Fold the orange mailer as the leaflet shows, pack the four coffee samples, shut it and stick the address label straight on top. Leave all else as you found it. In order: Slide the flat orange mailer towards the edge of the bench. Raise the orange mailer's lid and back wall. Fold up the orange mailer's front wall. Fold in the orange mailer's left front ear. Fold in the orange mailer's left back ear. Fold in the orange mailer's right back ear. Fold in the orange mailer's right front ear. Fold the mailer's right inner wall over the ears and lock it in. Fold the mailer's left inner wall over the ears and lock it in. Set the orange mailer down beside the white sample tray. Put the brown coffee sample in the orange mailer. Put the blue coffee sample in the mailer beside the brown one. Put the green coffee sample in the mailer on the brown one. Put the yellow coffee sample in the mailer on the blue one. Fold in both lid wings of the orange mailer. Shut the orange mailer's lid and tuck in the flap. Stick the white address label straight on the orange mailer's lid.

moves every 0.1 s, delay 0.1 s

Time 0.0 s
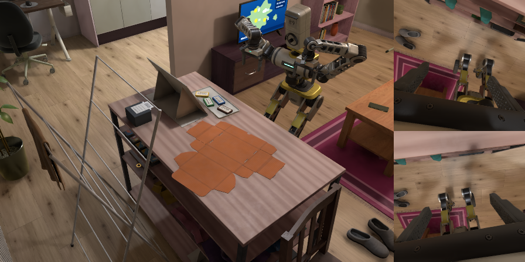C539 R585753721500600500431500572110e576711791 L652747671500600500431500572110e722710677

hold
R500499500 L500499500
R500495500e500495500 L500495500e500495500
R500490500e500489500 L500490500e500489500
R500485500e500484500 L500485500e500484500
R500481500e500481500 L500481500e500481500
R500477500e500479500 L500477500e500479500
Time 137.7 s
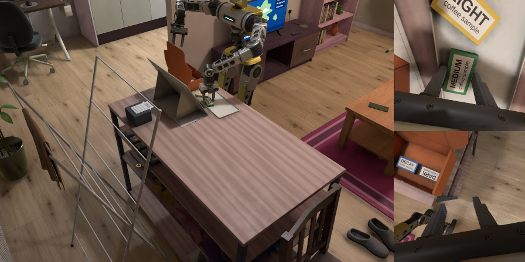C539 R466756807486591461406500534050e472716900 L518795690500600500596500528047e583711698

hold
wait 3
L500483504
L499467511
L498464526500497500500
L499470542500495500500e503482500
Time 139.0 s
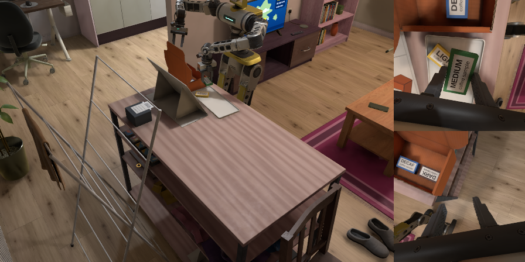C539 R466756806486591461406500534050e472716900 L515773724500600500591500541046e579698699

L471494547500494500500e458495517
L465497545501494500500e454498522
L463498543501495500500e454501526
L463500543500495500500e457501529
L463500543500494501500e459504532
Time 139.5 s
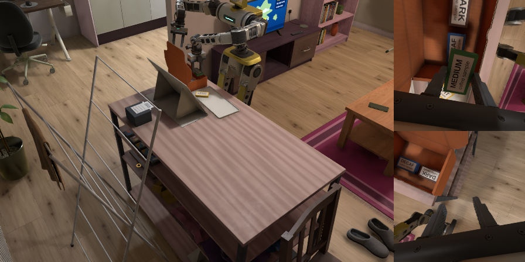C539 R466756806486591461406500534050e472716900 L496772748501600500587499550046e555697712

L463502543500494501500e461508535
L465507540500495500500e465510537
L474524530501496500500e473517531
L484541518e483526521
L493542507e490525513
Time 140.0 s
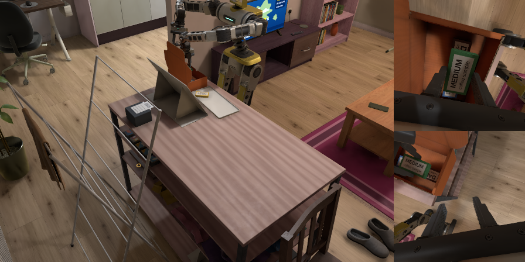C539 R466756807486591461406500534050e472716900 L481779766501600501582499557046e540702727

L498534501
L500521498
L501511499
L500505499
L500502500499500500513
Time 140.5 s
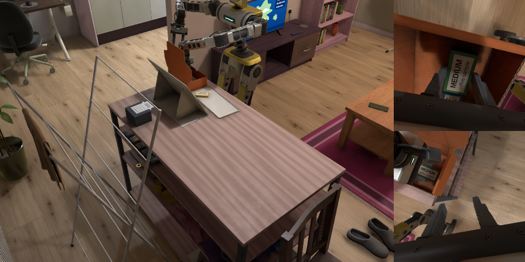C539 R466756806486591461406500534050e472716900 L480792767501600501582499557046e537712731

hold
L500500500500500500500
hold
hold
hold
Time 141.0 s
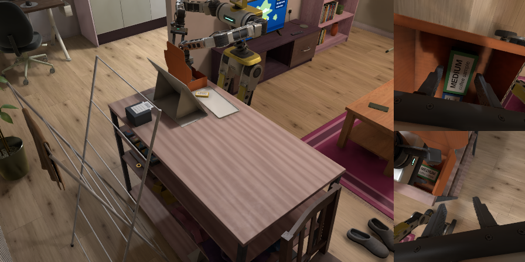C539 R466756806486591461406500534050e472716900 L480792767500600500582499557059e537712731

L500481499
L502461496500499500500
L511455486500495500500e515470480
L522461473500490500500e524469471
L530472461500484500500
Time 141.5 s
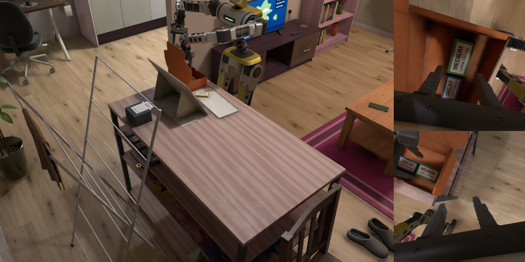C539 R466756807486591460406500534050e472716900 L485775761500600500578500563059e543700723

L536484455500480499500
L538491453500479499500
L537494452500479500500e545491469
L532502450500479500500e542495475
L527513449500479499500e537504480
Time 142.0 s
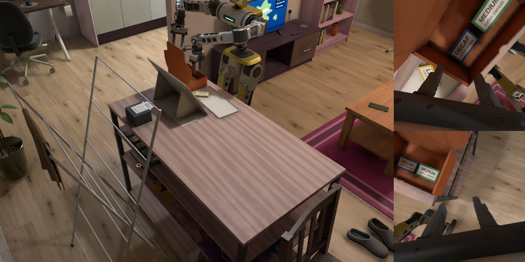C539 R466756806486591460406500534050e472716900 L502769738499600500551500586059e562695708

L518525450500479499500e526513486
L510533453500480500500e516517491
L507532462500483500500
L504524472499487500500
L502513485499493500500
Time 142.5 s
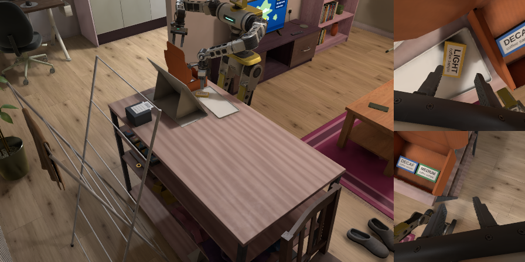C539 R466756806486591461406500534050e472716900 L510785712500600500515500599059e576703700

hold
hold
hold
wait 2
L499500501
hold
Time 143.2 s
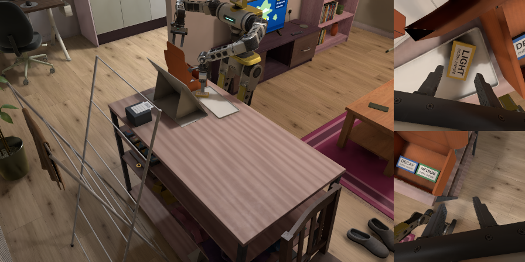C539 R466756806486591461406500534050e472716900 L510786711500600500514500599059e576703700

hold
hold
L496512501
L493523501
L495523501
L498517500
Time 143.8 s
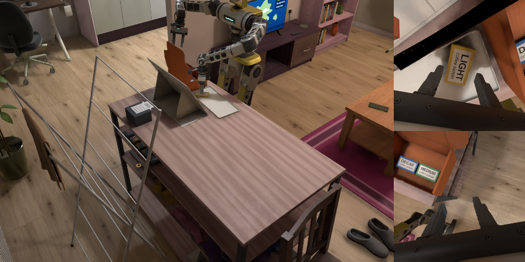C539 R466756807486591461406500534050e472716900 L509791712500600500514500599059e574706701

L500509500
hold
hold
L500500500500500500497
hold
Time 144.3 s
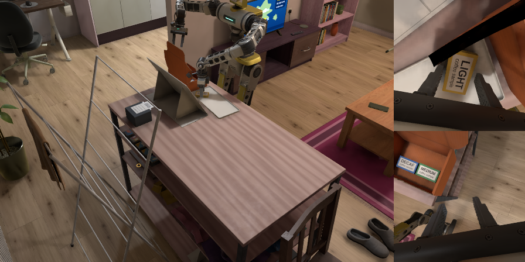C539 R466756807486591461406500534050e472716900 L508795712500600500514500599056e572709701

L500500500500500500497
hold
L500500500500500500497
hold
L500500500500500500497
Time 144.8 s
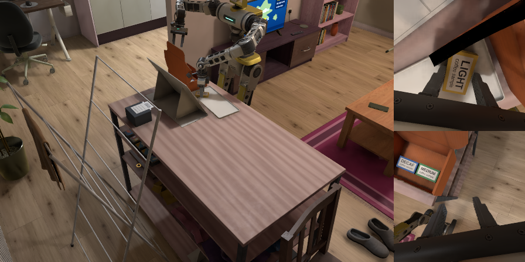C539 R466756807486591461406500534050e472716900 L508795712500600500514500599050e572709701

hold
L500500500500500500497
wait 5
L501483501
L504465503500502500500e509478497
L511455508500510500500
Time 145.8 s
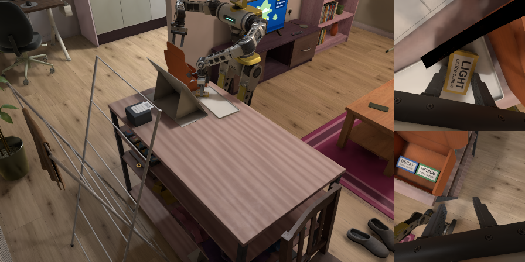C539 R466757806486591461406500534050e472716900 L509793712500600500514500599046e573708701

L517456516500520499500
L507465528501525500500
L491476538501527500500
L477488543500527499500e468494513
L469496543500527499500e458497519
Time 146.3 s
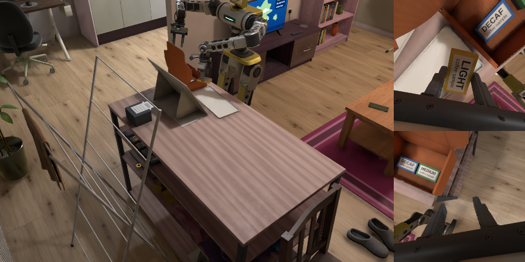C539 R466756806486591461406500534050e472716900 L511773724500600501547500588046e576697701

L467502543500527500500e459502521
L469509540500525501500e460509523
L477526529500517501500e469516519
L487540517501507500500e479524513
L495541507e489523507
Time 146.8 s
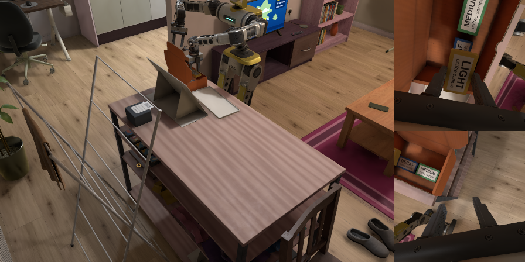C539 R466756807486591461406500534050e472716900 L495777745500600500581500558046e555700712

L499533501500500501500
L500521500
L500510500
L500504499
L500501499500500500514
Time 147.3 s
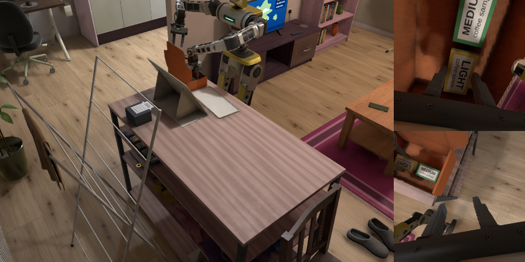C539 R466756807486591461406500534050e472716900 L494792747500600500582500557046e552708714

hold
hold
hold
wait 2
R491496490495489501500 L500482500
R482492479490476502492 L501464499
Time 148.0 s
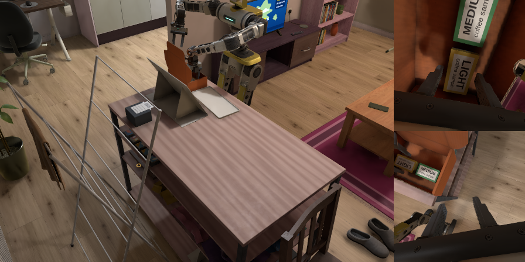C539 R465756805488590457404501528050e472716900 L494789747500600500582500557060e552707714

R476490473487469503500 L503454494502500502500e516474489
R473489469485466503500 L507453487505500504482e526476483
R471488467485464503500 L511457478510500509500e543485474
R472488468485465504500 L515464472514501512500e557495470
R478490474487471503500 L516467469516501514500
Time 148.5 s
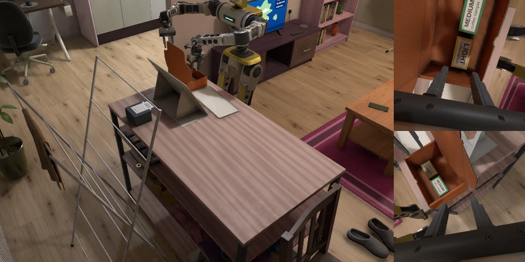C539 R452751790516577438404497472042e469720893 L498768739490599511582502557042e564698706

R483493481490478503500 L516468468516501514500
R491496490494488502500 L514469466516501514500
R497498497498496501500 L509471464516500514500
L497478462515500514500
L486486462515501514500
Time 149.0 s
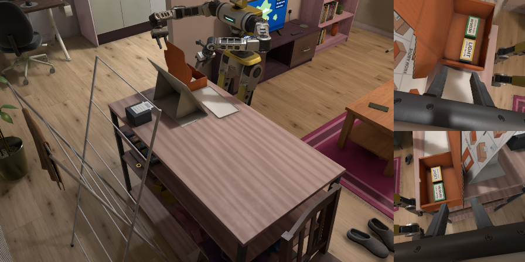C539 R446748783531570435416489448042e464724880 L504750719463583542581508558042e596704696

L481493468513501512500e493511501
L482498477509500509500
L489499488504500505500
hold
L500500500500500500500
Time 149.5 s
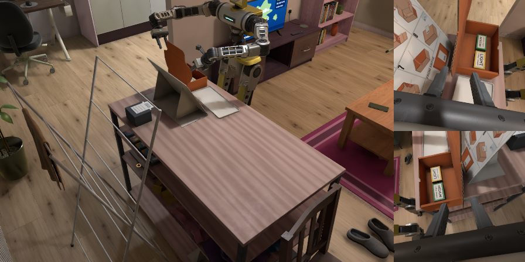C539 R446748783531570435415489448042e464724880 L497748708452570553581511558042e593708696

hold
R500502499 L499502501
R501507493501500499500 L494507505501500499500
R502513487502500498500 L488513509502500497500
R503516484502500497500 L485516511502500497500
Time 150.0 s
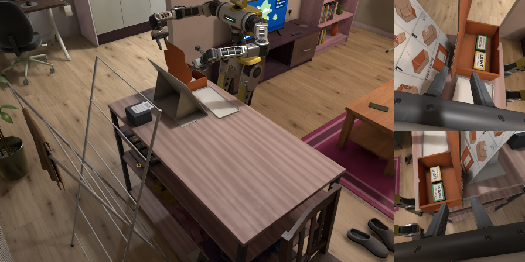C539 R446750781532570436415491448042e464724879 L495750710453570554581509558042e592709696

R503515485502500497500 L486515510501500497500
R503509491 L492509506
hold
hold
R500499500500500500460 L500499500500500500460
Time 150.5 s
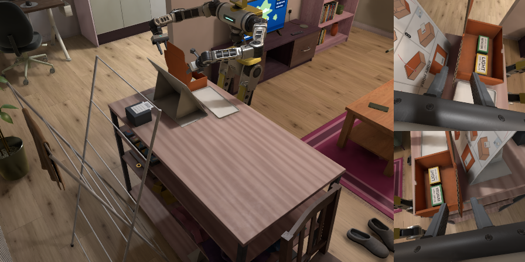C539 R447755776534570438415495448042e463727873 L491755713456571555581505558042e585711697

R500500500500500500460 L500500500500500500460
R500500500500500500470 L500500500500500500460
L500500500
L500500500500500500463
hold
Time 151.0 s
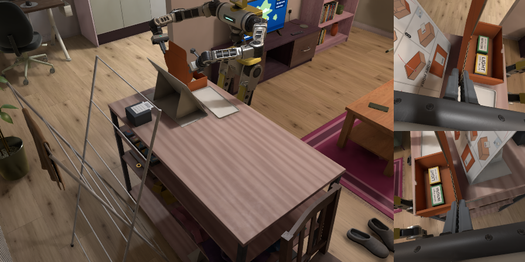C539 R447755776534570438415495448002e463727873 L491755713456571555581505558002e585711697

hold
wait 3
R505501502499516500505 L504500504501483500505
R510501505499532500500e510493543 L508501508501467501500e544489493
R513501505499532500500e507493528 L510501511501468501500e538483496
R510501502499525499500e506493522 L506501509502475501500e522483499
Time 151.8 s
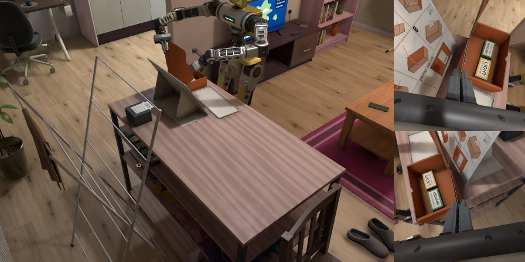C539 R449755777519570431405494469002e465726882 L492755714443570543565506576002e595709696

R507501500499521499500 L502501507502479500500
R508501500499519499500 L503501507502480500500
R508501500499519499500e503505503 L503501508502480500500
R508501499499520499500e502512497 L502501509502480500500e500497499
R507501497500520499500e501517492 L500501509502480499500e497510499
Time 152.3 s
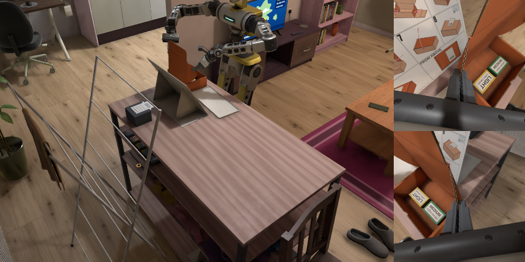C539 R454755778489568427401495510002e468724889 L495755719429568517528505596002e603700696

R507501497499519499500e501520487 L500501508502480500500e494517499
R507501497499519499500e501523484 L499501508501480500500e490520499
R510502496498523500500e502528475 L500503511500476501500e481528500
R514504495496531502500 L500505515500467504500e465532503
R517506494492536504500 L501507518499463509500e451537509
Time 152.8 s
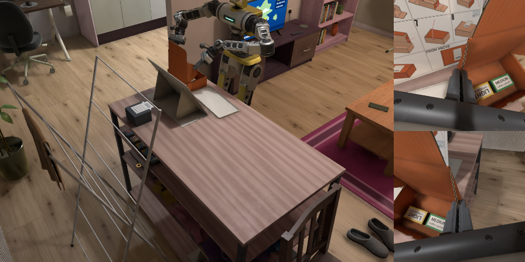C539 R460756777457566438416496554002e469740877 L496755725427566483481504598002e594713696

R518508495488534507500 L503509519498464514500
R519511499486526511500 L507512518495471517500
R519514506485512515500 L512515515491485519500
R517518510485502519500 L516518512487496520500
R516520511485499522500e516514523 L517521511485499521500e500530512
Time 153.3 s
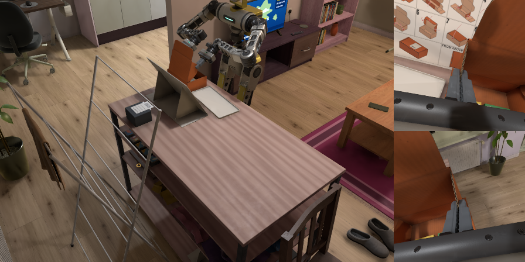C539 R468760777423542452448503586002e476755864 L499760733429543444437498578002e576730703

R514521509486500522500e515512517 L515522510485499521500e500532515
R511520508486500520500e515512510 L512522508486499520500e507537517
R508516505489499516500 L510518506489499515500e510533515
R505507502 L506510503494500507500e507517508
R501501500499500502500
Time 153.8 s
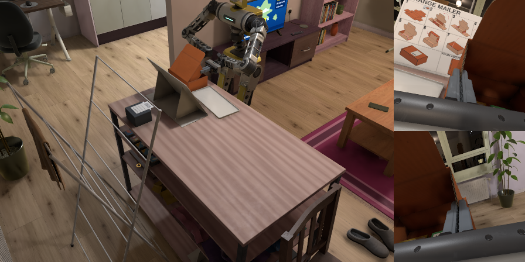C539 R475771781416499446446506584002e484761872 L506770738422499438438495578002e579747711

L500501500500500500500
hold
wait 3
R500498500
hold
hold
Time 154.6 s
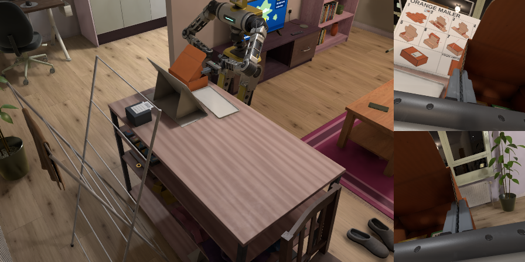C539 R476771782416497446445505584002e484762872 L506770738422497438438495578002e579748711

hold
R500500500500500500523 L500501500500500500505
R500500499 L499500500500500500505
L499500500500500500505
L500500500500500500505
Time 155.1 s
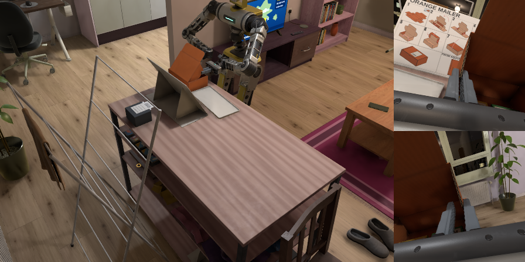C539 R476771781416497446445505584025e484762872 L506771739422497438438495578003e579748712

R504500507500499500500
R514501519500498500500
R512500530500493500500
R494498534501484499500
R480495530505479495500
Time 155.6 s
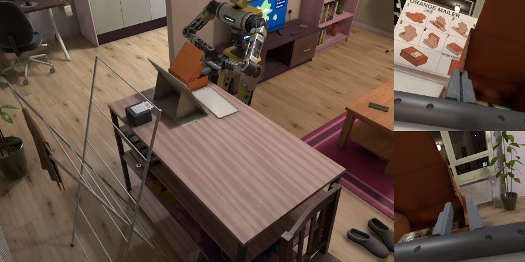C539 R479771789419497441441505581025e485759880 L506771739422497438438495578002e579748712

R478492518513481488500
R482491506518483483500
R485490500517482483500
R487491499515482484500
R490491499513487487500
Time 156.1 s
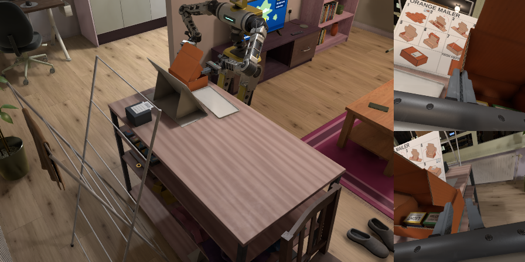C539 R469767797447528420418506556025e479726906 L506771739422497438438495578002e579748712

R493491499512493490500
R494494499513496491500
R495495499514496491500
R495490499514499491500e490488490
R498481499516503489500
